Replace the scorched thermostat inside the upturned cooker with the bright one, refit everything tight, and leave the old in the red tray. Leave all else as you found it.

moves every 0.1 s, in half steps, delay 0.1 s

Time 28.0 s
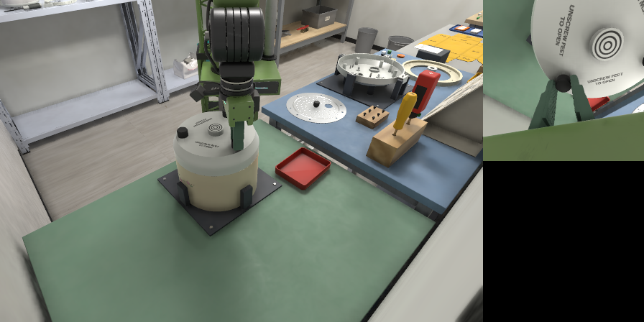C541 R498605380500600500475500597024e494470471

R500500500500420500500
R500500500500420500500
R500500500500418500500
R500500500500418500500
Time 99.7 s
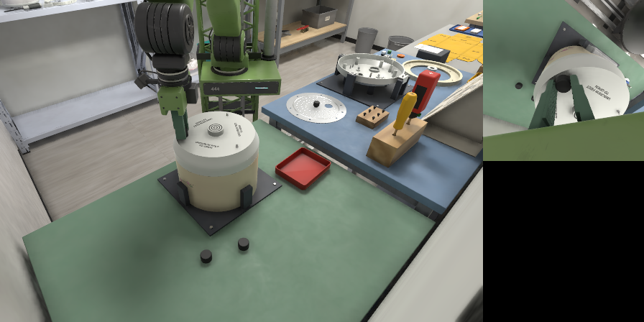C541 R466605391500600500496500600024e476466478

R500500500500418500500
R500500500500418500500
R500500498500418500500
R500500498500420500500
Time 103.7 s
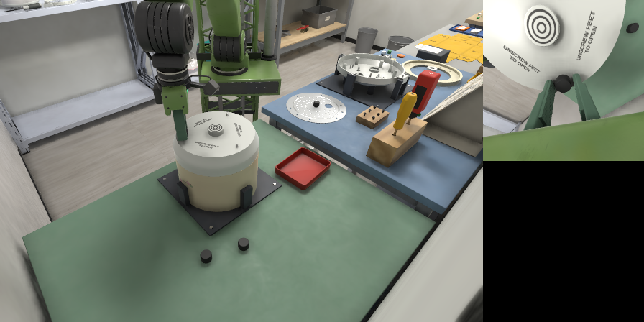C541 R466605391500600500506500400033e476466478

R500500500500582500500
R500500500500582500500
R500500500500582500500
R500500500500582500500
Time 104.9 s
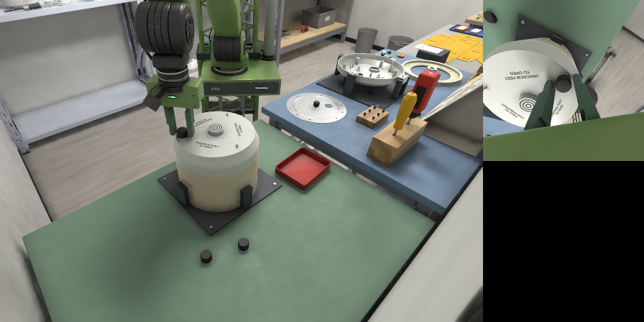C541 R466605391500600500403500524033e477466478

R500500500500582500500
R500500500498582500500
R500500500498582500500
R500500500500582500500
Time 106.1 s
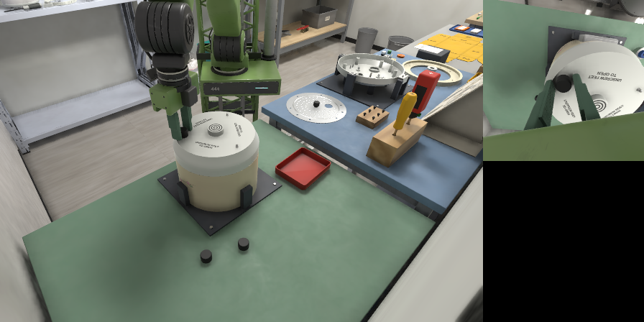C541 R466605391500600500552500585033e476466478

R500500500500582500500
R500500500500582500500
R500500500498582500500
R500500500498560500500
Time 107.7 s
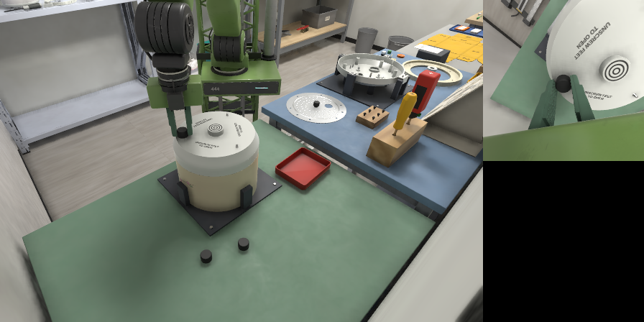C541 R466605391500600500598500518024e476466478

R500500500500422500500
R500500500500420500500
R500500500500418500500
R500500500500418500500
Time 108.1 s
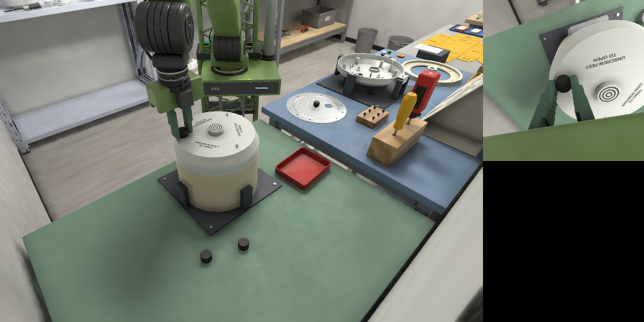C541 R466605391500600500572500570024e476466478

R500500500500418500500
R500500500500420500500
R500500500500420500500
R500500500500418500500
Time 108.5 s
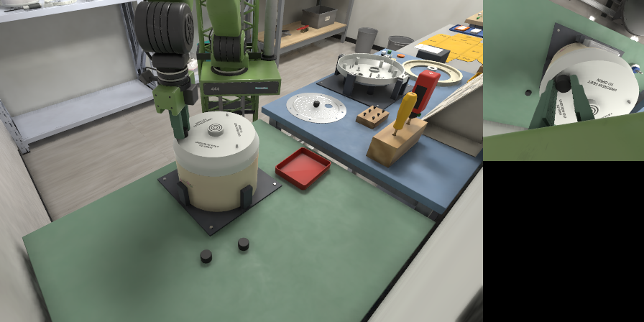C541 R466605391500600500518500598024e476466478

R500500500500418500500
R500500500500420500500
R500500500500420500500
R500500500500418500500
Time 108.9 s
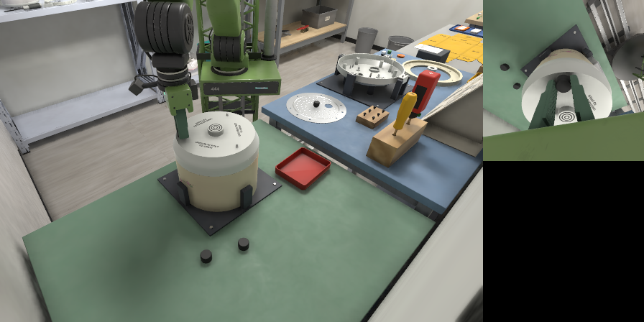C541 R466605391500600500458500591024e476466478

R500500500500418500500
R500500500500418500500
R500500500500418500500
R500500500500420500500
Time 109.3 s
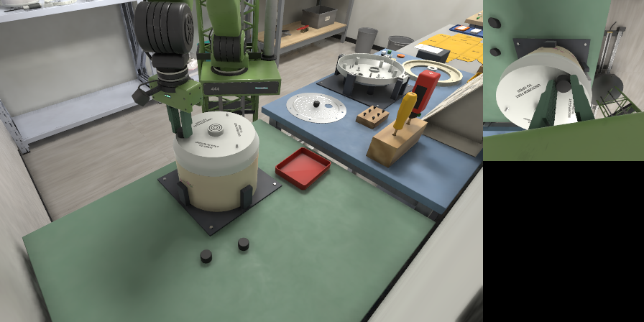C541 R466605391500600500413500549024e476466478

R500500500500420500500
R500500500500418500500
R500500500500418500500
R500500500500420500500
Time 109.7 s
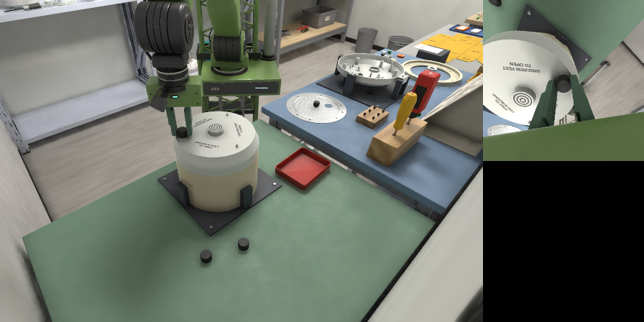C541 R466605391500600500401500489024e476466478

R500500500500420500500
R500500500500418500500
R500500500500418500500
R500500500500418500500
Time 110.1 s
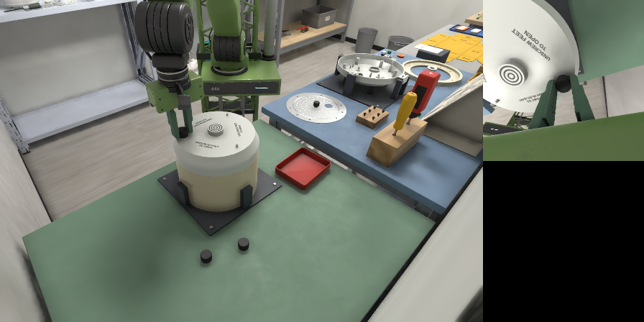C541 R466605391500600500425500434024e476466478

R500500500500418500500
R500500500500420500500
R500500500500420500500
R500500500500418500500
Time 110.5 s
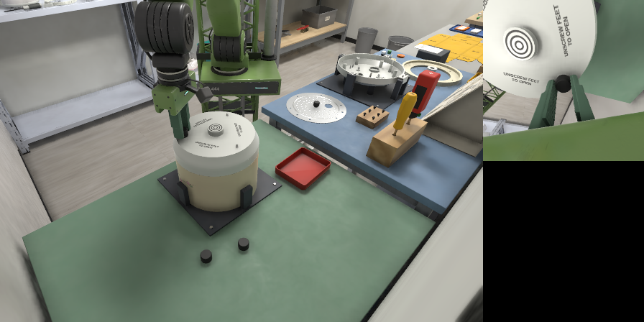C541 R466605391500600500477500403024e476466478

R500500500500418500500
R500500500500420500500
R500500500500420500500
R500500500500418500500
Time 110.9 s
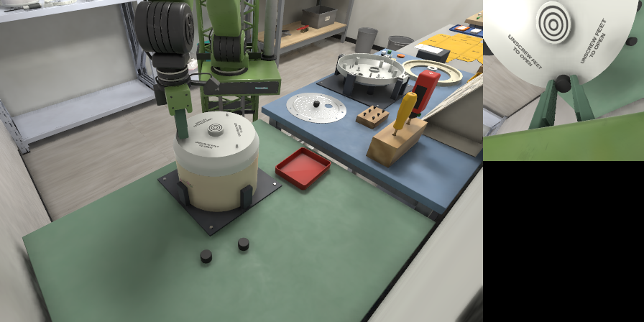C541 R466605391500600500538500407024e476466478

R500500500500418500500
R500500500500418500500
R500500500500420500500
R500500500500440500500
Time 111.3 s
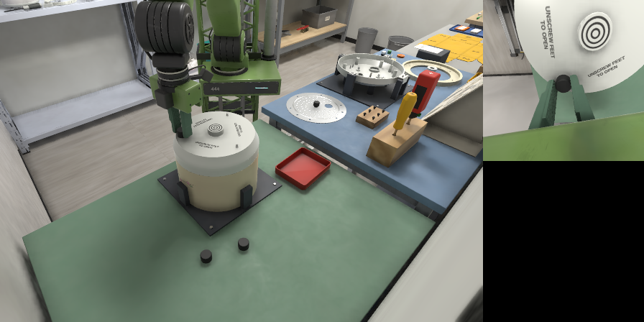C541 R466605391500600500585500447024e476466478

hold
R500500500500494500500
hold
R500500500500500500510
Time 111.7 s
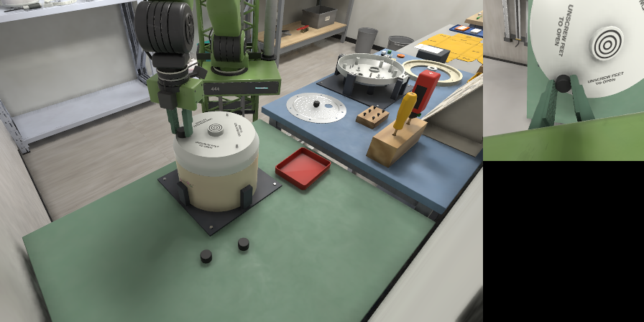C541 R466605391500600500593500464024e476466478

R500500500500508500508
R500500500500520500500
R500500500500540500500
R500500500500564500500
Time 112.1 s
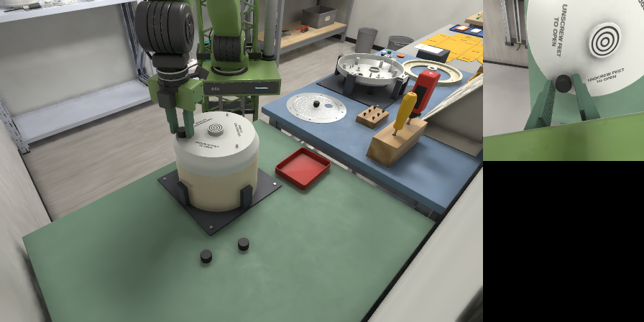C541 R466605391500600500589500454033e476466478

R500498500500578500500
R500498500500582500500
R500500500500582500500
R500502500500582500500
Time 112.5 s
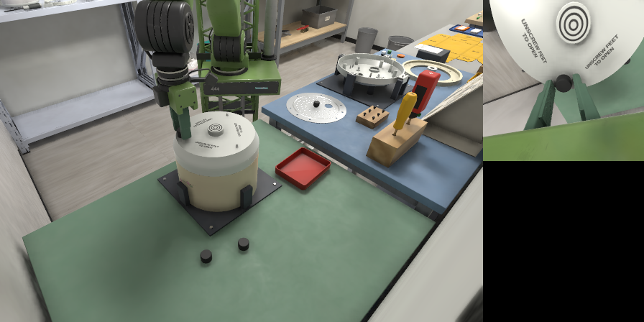C541 R466605391500600500549500413033e476466478

R500500500500582500500
R500500500500582500500
R500500500500582500500
R500500500500582500500
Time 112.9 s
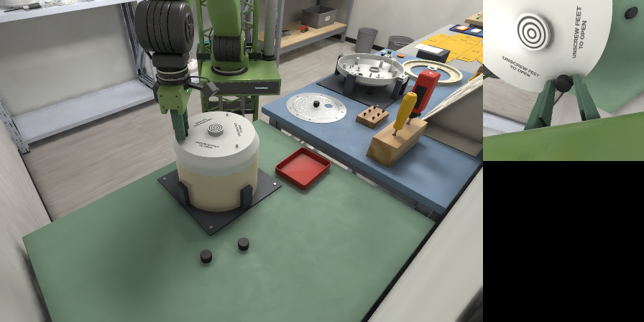C541 R466605391500600500489500401033e476466478

R500500500500582500500
R500500500500582500500
R500500500500582500500
R500500500500582500500
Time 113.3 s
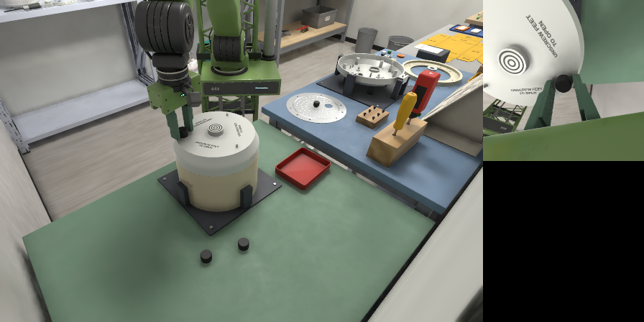C541 R466605391500600500433500426033e476466478

R500500500500582500500
R500500500500582500500
R500500500500582500500
R500500500500582500500
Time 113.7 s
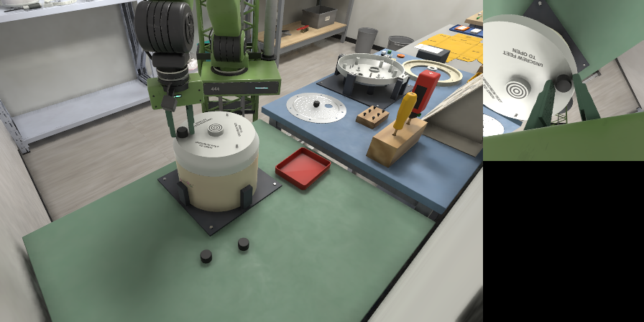C541 R466605391500600500402500480033e476466478

R500500500500582500500
R500500500500582500500
R500500498500582500500
R500500500500582500500
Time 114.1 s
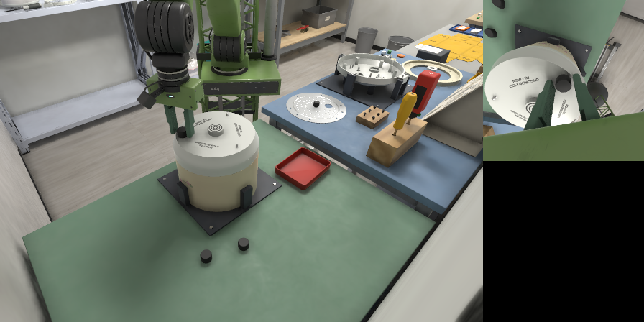C541 R466605391500600500409500541033e476466478

R500500500500582500500
R500500500500582500500
R500500500500582500500
R500500500500582500500
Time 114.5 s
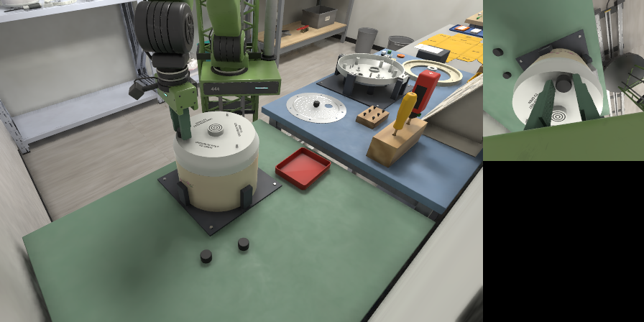C541 R466605391500600500450500586033e476466478

R500500500500582500500
R500500500500582500500
R500500500498582500500
R500500500500582500500
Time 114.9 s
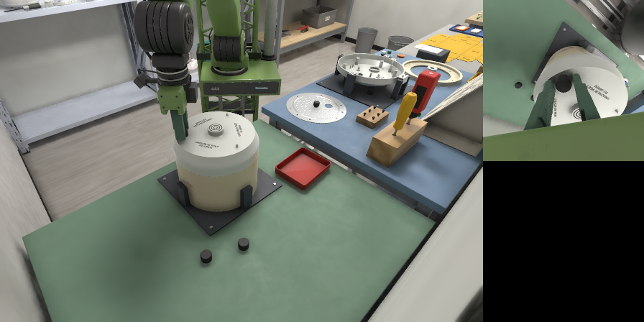C541 R466605391500600500510500600033e476466478

R500500500500582500500
R500500500500582500500
R500498500500582500500
R500500500500582500500
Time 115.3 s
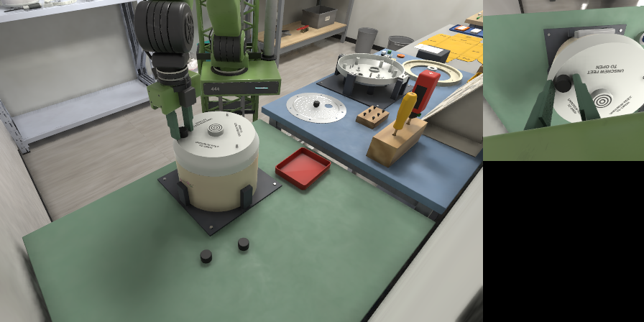C541 R466605391500600500566500575033e476466478

R500500500500582500500
R500500500500582500500
R500500500500572500500
R500500500500540500500
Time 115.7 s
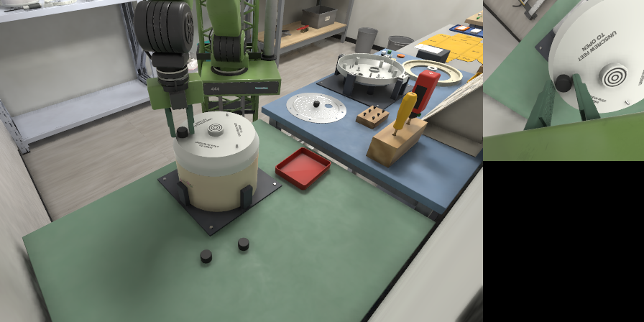C541 R466605391500600500597500523033e476466478

hold
hold
R500500500500500500485
hold
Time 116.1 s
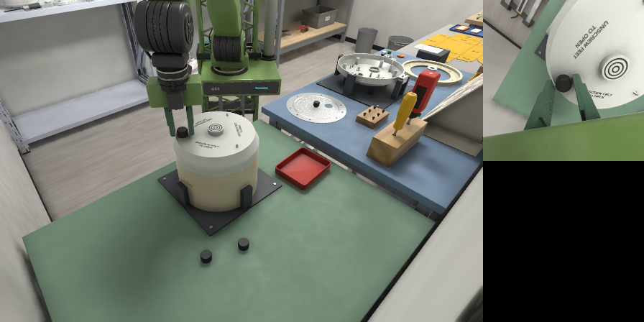C541 R466605391500600500599500512032e476466478

hold
hold
R500500500500498500500
R500500500500474500500
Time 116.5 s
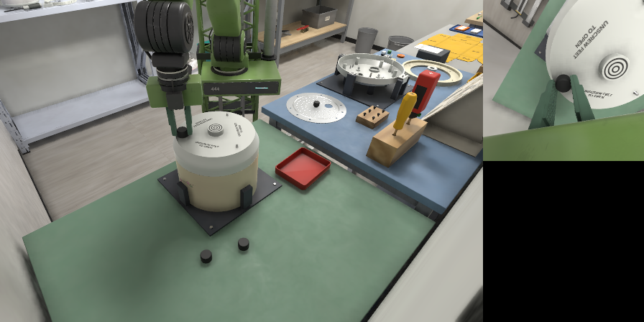C541 R466605391500600500599500512025e476466478

R500500500500442500490
R500500500500424500500
R500500500500420500500
R500500500500420500500
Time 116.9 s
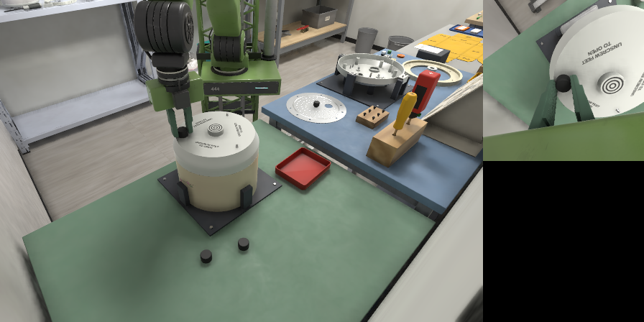C541 R466605391500600500585500553024e476466478

R500500500500418500500
R500500500500418500500
R500500500500420500500
R500500500500420500500
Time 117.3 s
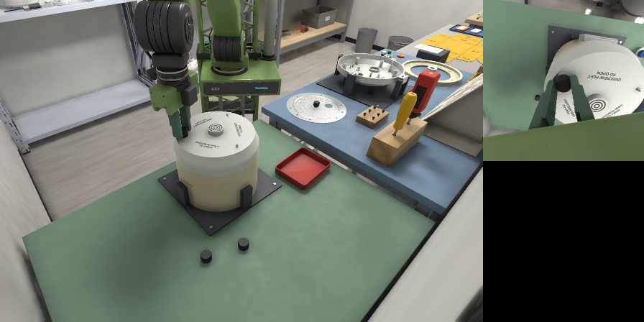C541 R466605391500600500538500592024e476466478

R500500500500418500500
R500500500500418500500
R500500500500418500500
R500500500500418500500
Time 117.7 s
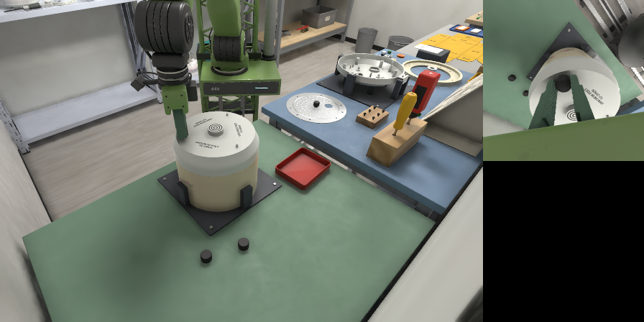C541 R466605391500600500478500597024e476466478

R500500500500420500500
R500500500500420500500
R500500500500418500500
R500500500500418500500
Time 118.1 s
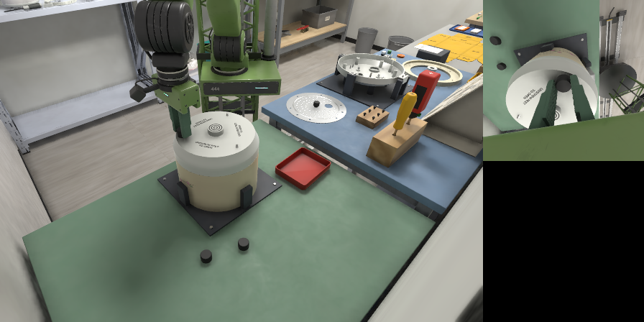C541 R466605391500600500425500567024e476466478

R500500500500420500500
R500500500500420500500
R500500500500418500500
R500500500500418500500
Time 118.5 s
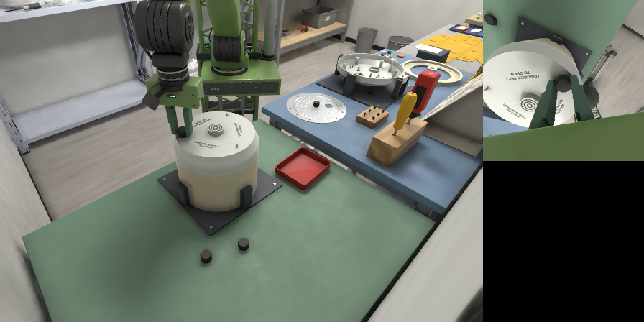C541 R466605391500600500401500511024e476466478

R500500500500418500500
R500500500500420500500
R500500500500420500500
R500500500500418500500
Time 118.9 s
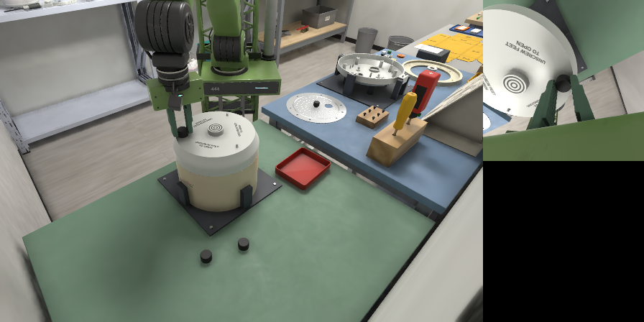C541 R466605391500600500412500452024e476466478

R500500500500418500500
R500500500500418500500
R500500500500420500500
R500500500500420500500
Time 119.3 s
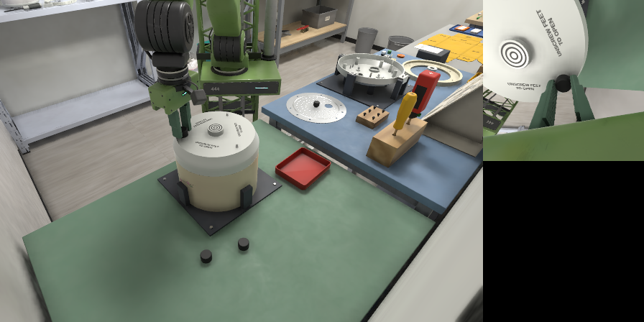C541 R466605391500600500457500410024e476466478

R500500500500418500500
R500500500500418500500
R500500500500420500500
R500500500500420500500
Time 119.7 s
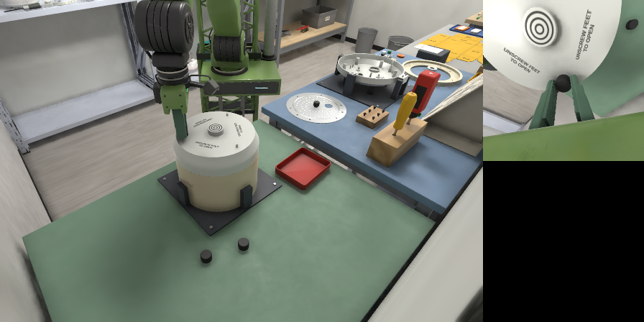C541 R466605391500600500517500401024e476466478

R500500500500418500500
R500500500500418500500
R500500500500418500500
R500500500500418500500
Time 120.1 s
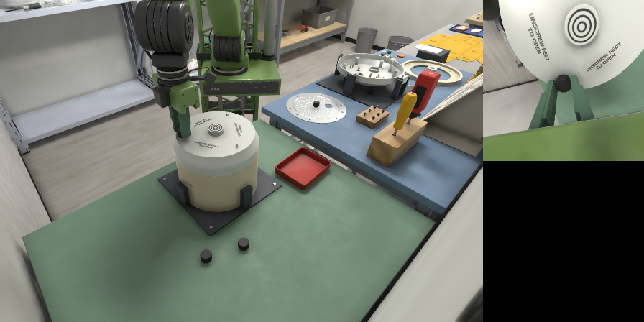C541 R466605391500600500571500430024e476466478

R500500500500430500500
R500500500500460500500
hold
hold
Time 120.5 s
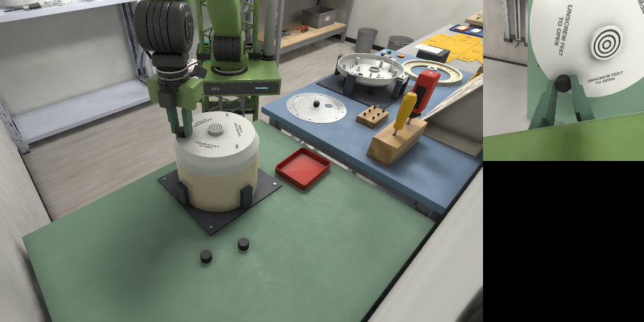C541 R466605391500600500593500464024e476466478

R500500500500512500510
R500500500500528500508
R500500500500550500500
R500500500500572500500
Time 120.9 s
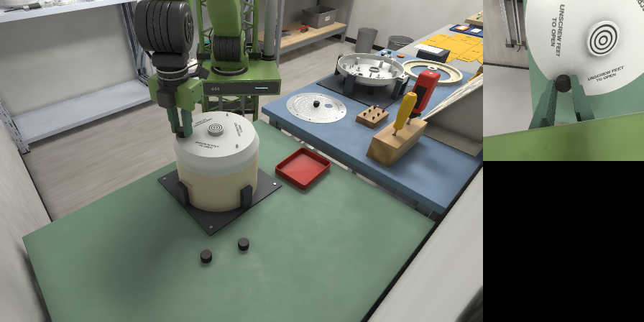C541 R466605391500600500587500451024e476466478

R500500500500582500500
R500500500500582500500
R500500500500582500500
R500500500500582500500
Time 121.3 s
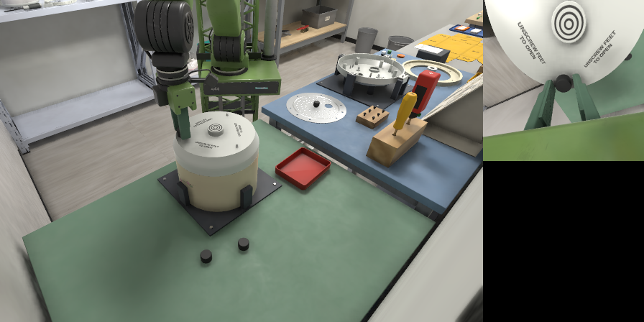C541 R466605391500600500543500410032e476466478

R500500500500582500500
R500500500500582500500
R500500500500582500500
R500500500500582500500
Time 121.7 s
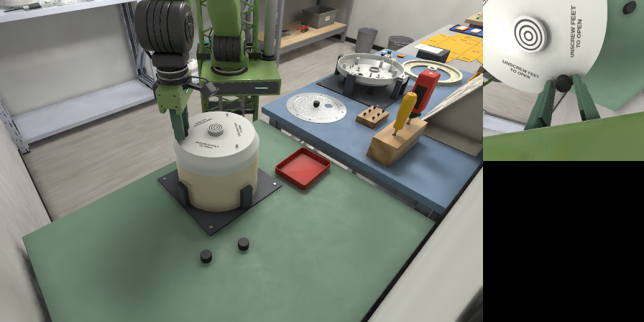C541 R466605391500600500482500402032e476466478

R500500500500582500500
R500500500500582500500
R500500500500582500500
R500500500500582500500
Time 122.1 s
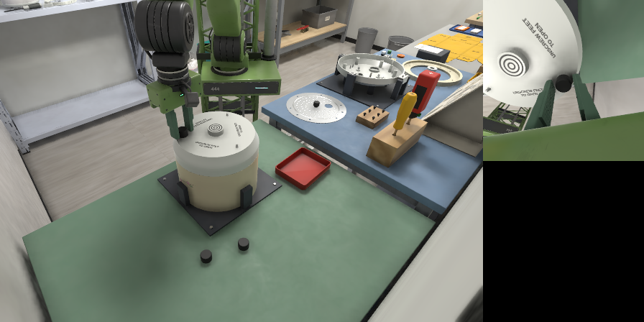C541 R466605391500600500428500431032e477466478

R500500500500582500500
R500500500500582500500
R500500500500582498500
R500500500500582498500
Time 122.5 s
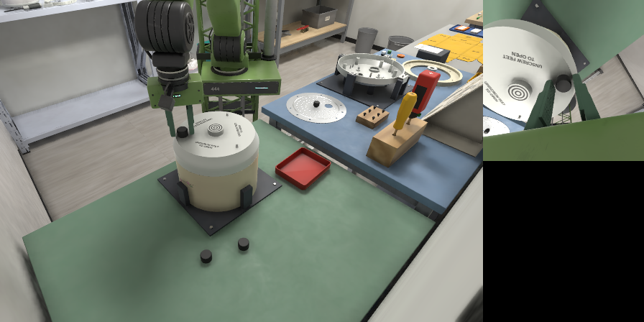C541 R466605391500600500401500486032e477466478

R500500500500582500500
R500500500500582500500
R500500500500582500500
R500498500500582500500
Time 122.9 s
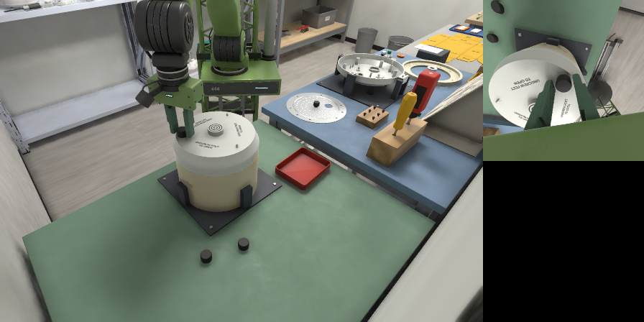C541 R466605391500600500411500546032e476466478

R500500500500582500500
R500500500500582500500
R500500500500582500500
R500500500500582500500
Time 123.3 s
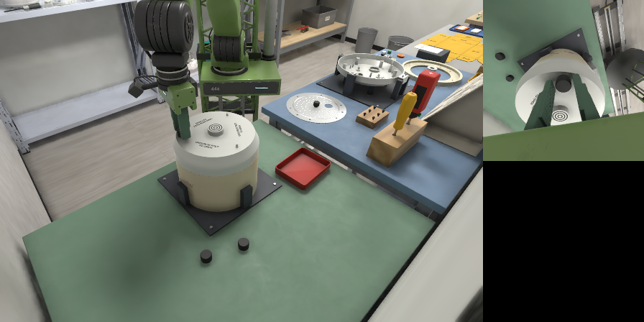C541 R466605391500600500455500590032e476466478

R500500500500582500500
R500500500500582500500
R500500500500582500500
R500500500500582500500
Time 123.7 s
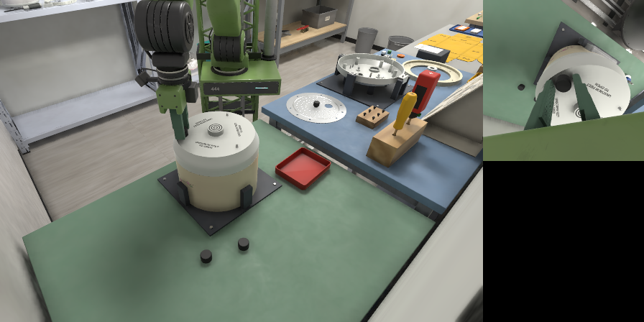C541 R466604391500600500516500599032e476466478

R500500500500582500500
R500500500500582500500
R500500500500582500500
R500500500500582500500
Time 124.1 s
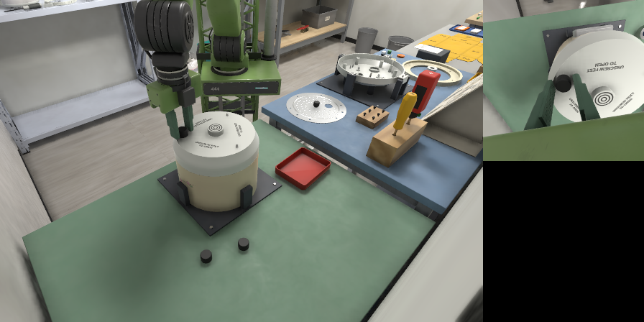C541 R466605391500600500571500570032e476466478

R500500500500582500500
R500500500500580500500
R500500500500560500500
R500500500500528500500
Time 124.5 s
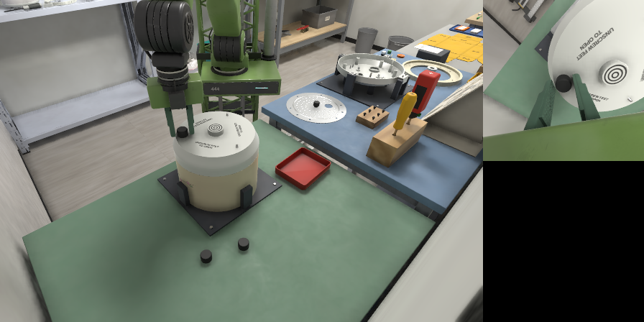C541 R466605391500600500598500518032e476466478

hold
hold
R500500500500498500485
hold
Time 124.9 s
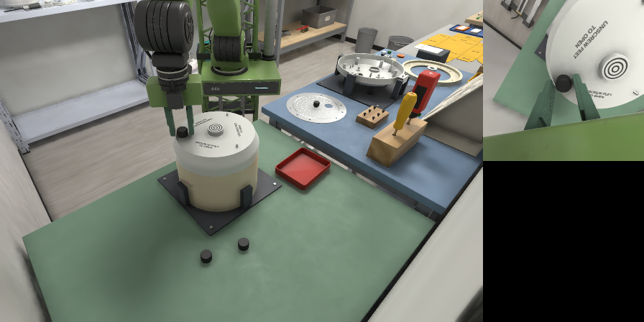C541 R466605391500600500599500512032e476466478

hold
hold
hold
R500498500500480500500
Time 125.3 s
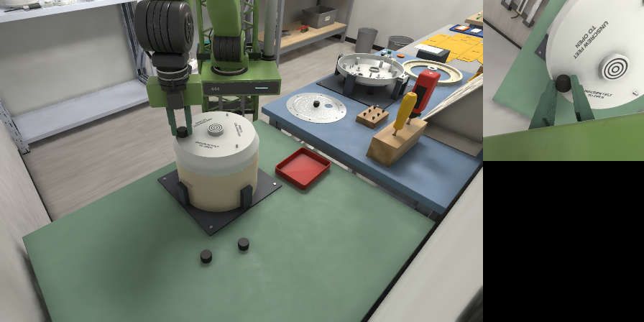C541 R466605391500600500599500512024e476466478

R500498500500446500490
R500498500500424500500
R500498500500420500500
R500498500500420500500
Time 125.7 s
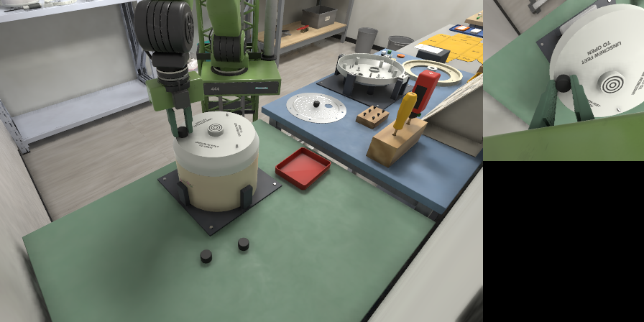C541 R466605391500600500586500552024e476466478

R500498500500418500500
R500498500500418500500
R500498500500418500500
R500498500500418500500
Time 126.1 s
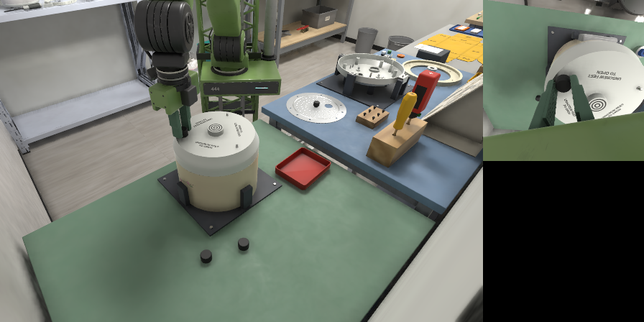C541 R466605391500600500540500592024e476466478

R500498500500420500500
R500498500500420500500
R500498500500418500500
R500498500500418500500
